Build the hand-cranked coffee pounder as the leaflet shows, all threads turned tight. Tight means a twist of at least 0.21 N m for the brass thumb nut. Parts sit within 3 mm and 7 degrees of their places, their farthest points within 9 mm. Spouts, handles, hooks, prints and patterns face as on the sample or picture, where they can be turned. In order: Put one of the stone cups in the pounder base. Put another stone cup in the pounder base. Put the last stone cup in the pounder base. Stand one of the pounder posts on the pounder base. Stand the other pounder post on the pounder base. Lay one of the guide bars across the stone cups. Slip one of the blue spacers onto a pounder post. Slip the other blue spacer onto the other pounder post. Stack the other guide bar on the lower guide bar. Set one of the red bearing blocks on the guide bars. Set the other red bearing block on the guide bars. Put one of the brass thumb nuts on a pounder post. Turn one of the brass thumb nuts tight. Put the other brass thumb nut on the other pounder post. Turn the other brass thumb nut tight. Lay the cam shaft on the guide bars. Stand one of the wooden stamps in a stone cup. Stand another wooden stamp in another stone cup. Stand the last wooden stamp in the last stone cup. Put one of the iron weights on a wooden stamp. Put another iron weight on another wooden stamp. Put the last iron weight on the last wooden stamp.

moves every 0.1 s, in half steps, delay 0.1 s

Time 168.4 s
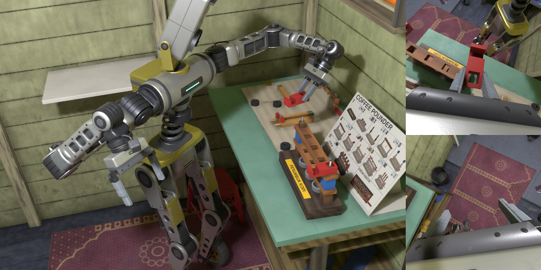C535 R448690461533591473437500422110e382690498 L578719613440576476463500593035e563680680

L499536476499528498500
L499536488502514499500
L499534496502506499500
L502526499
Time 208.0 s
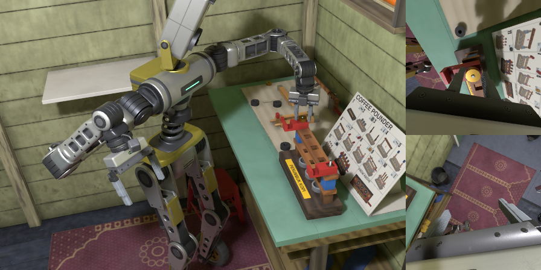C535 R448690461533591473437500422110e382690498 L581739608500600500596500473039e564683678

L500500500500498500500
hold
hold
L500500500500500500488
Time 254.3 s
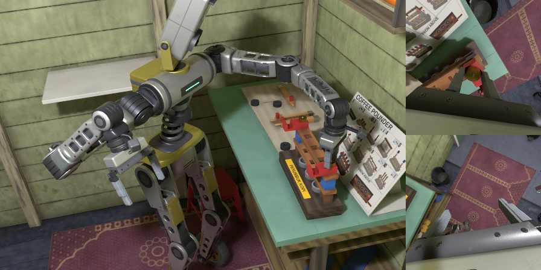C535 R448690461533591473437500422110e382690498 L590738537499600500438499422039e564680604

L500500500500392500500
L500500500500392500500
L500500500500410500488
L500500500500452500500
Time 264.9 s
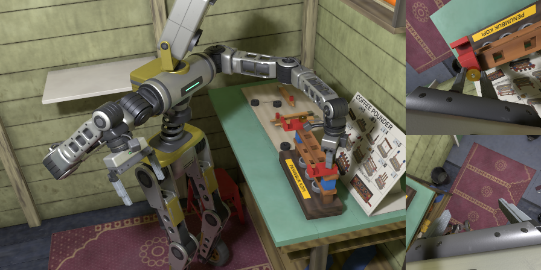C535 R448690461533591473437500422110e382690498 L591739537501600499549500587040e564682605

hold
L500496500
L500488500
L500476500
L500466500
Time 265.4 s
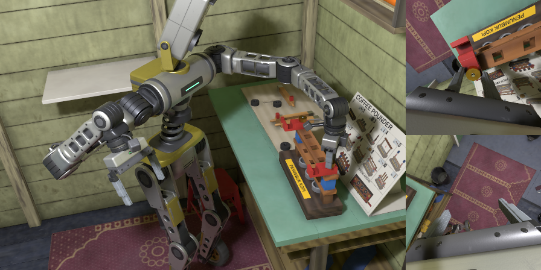C535 R448690461533591473437500422110e382690498 L591737537501600499548500587040e564682605

L500466500
L500474500
L500484500
hold
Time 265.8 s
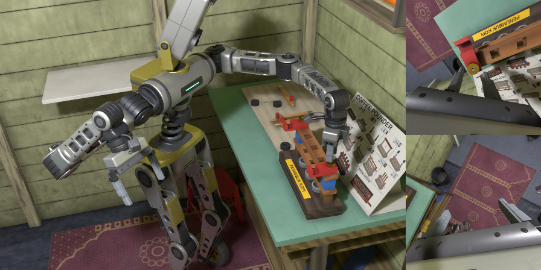C535 R448690461533591473437500422110e382690498 L591731537501600499548500588040e564678605

hold
L500500500
hold
B500500505
B500500519
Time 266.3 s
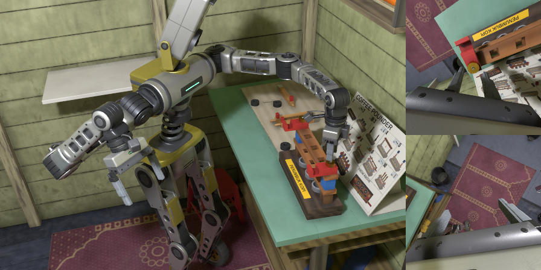C535 R448690461533591473437500422110e382690498 L591730537501600499548500588040e564678605

L501500502 B500500537
R504500502 B500500548
L502500503 B500500549
B500500539
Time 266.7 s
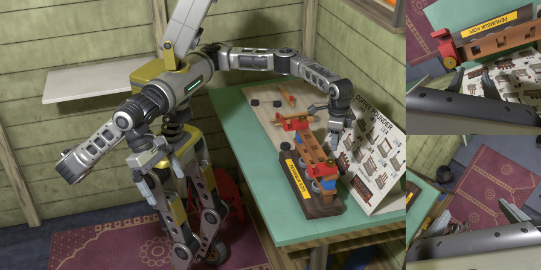C535 R465690461535591477447500415110e393690491 L598730553501600499538500593040e564678615

R499500498 B500500522
L498500497
R496500498
hold
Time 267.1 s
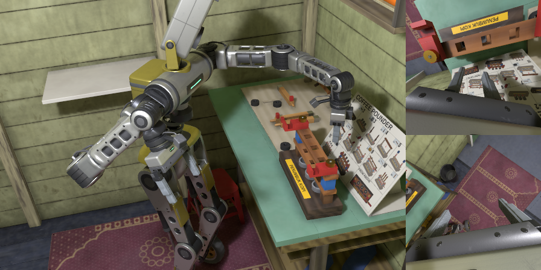C535 R474690462537591479452500412110e403690486 L600730562501600499533501595040e563678624

L500500500
hold
hold
L500500503500500500496
L502502516499494498500
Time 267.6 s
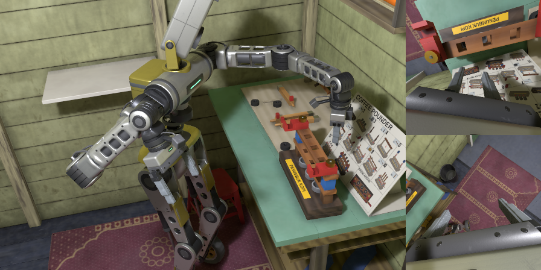C535 R473690462537591479452500412110e402690487 L600730561501600499533500595040e563678623

L506504534498488494500
L509508561495478491500
L512512584494470489500
L514514603495464486500
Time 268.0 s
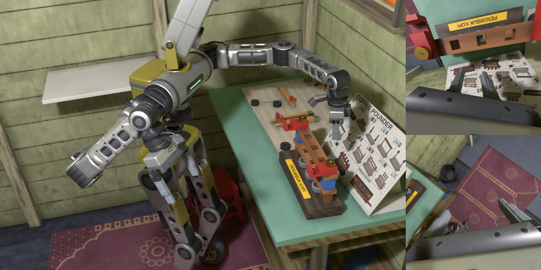C535 R473690462537591479452500412110e402690487 L601731569505600498523501597036e566678634

L514514613493460485500
L514514616493460485500
L515516617493460485500
L515516617493460485500
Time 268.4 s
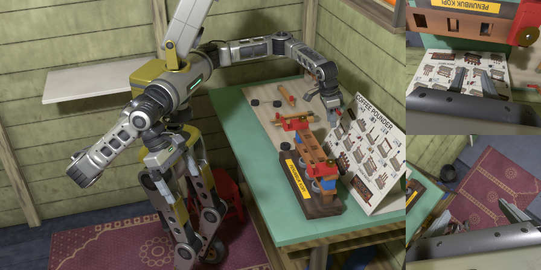C535 R473690462537591479452500412110e402690487 L605734593518598496495505600036e566679661

L515516617493460485500
L515516617495460484500
L515514617495458484500
L516514616492458483500
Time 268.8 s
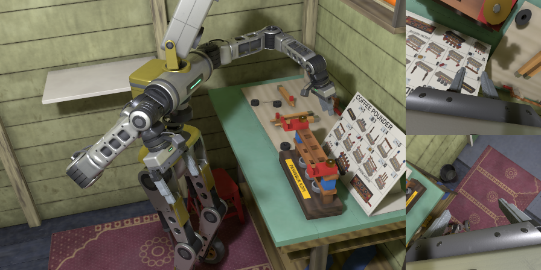C535 R473690462537591479452500412110e402690487 L608737619531595498466513593036e558682684

L515514617492460483500
L514514620495460484500
L516514619495460484500
L515516617493460485500
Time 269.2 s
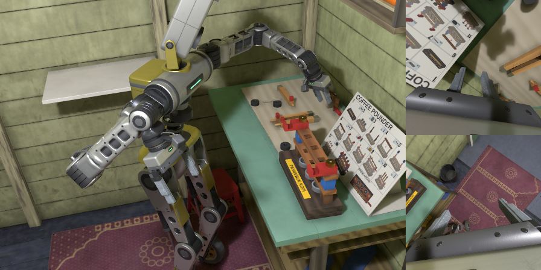C535 R473690462537591479452500412110e402690487 L612740646542590505441524577036e546684701

L513514619493460485500
L514514620493460485500
L514514620492460483500
L512514620494460482500
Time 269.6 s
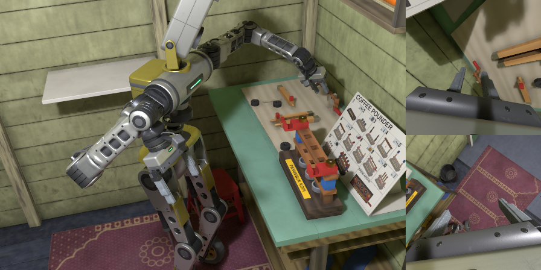C535 R473690462537591479452500412110e402690487 L615744672550586514424535554036e534684710

L512514620495460484500
L512514620493460485500
Re501500502 L512514620492460483500e477506510
L512514620494458482500
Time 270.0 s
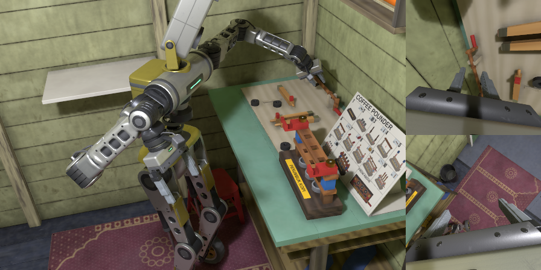C535 R473690462537591479452500412110e402690487 L618747699554580526416548527036e526683715

L510514618495460484500
L508516612495462486500
L508518602495466486500
L507524578496474488500
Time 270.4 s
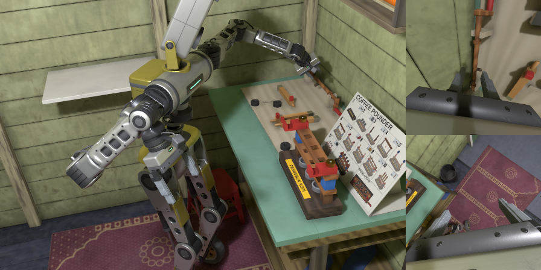C535 R473690462537591479452500412110e402690487 L620750725553575539419558498036e525684716

L505528552497482492500
L501532524499490496500
L499532508
L500524500
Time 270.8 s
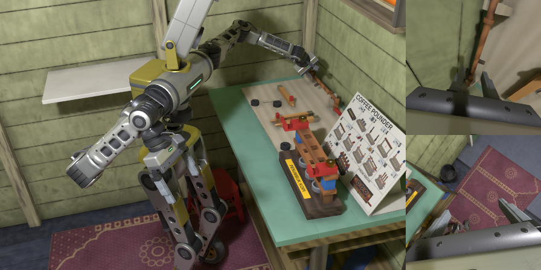C535 R473690462537591479452500412110e402690487 L621756738552573545424563485036e528685714

L502516499
hold
hold
hold
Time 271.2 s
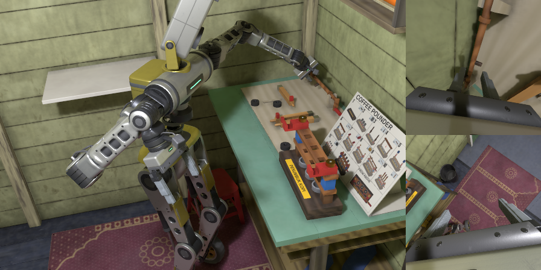C535 R473690462537591479452500412110e402690487 L621760738552573545424564485036e530685713

L506508501
L515518503
L524528504
L528534506
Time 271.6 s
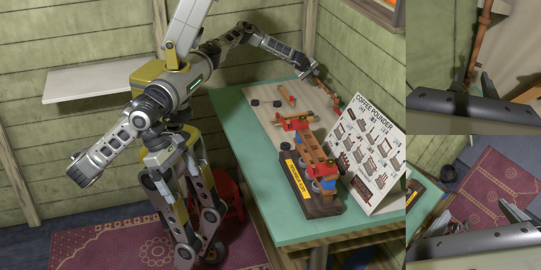C535 R473690462537591479452500412110e402690487 L623762738552573545424564485036e532686712

L529538505
L529536505
L529536505e543524457
L528534504e543530454
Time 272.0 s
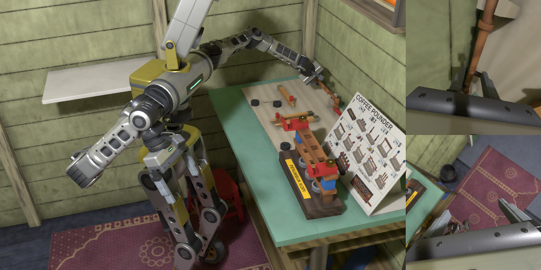C535 R473690462537591479452500412110e402690487 L629770739552573545424563485036e541691704

L527528502
L519526505
L514518505
L507510502
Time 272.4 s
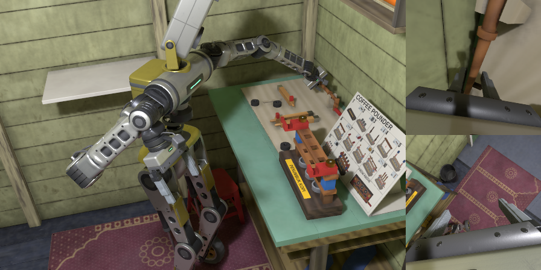C535 R473690462537591479452500412110e402690487 L635777740552573545424563485036e549698695

hold
hold
hold
L500500500498500501464
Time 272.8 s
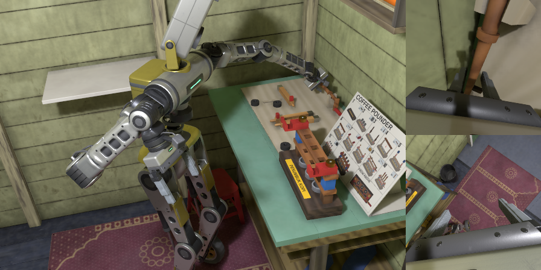C535 R473690462537591479452500412110e402690487 L636778741552573545424564485036e550701693

hold
hold
hold
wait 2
L502490499
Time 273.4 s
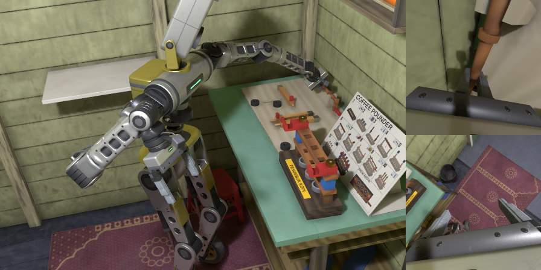C535 R473690462537591479452500412110e402690487 L636778741552573545424563485017e550701693

L502474499
L500448497
L500426493
L501406484497500500500
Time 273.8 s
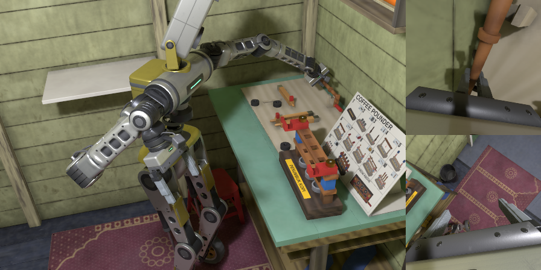C535 R473690462537591479452500412110e402690487 L636770740551573545424563485017e549696696

L502394476496500501500
L504386469496500501500
L505384464496500501500
L503382462494500502500
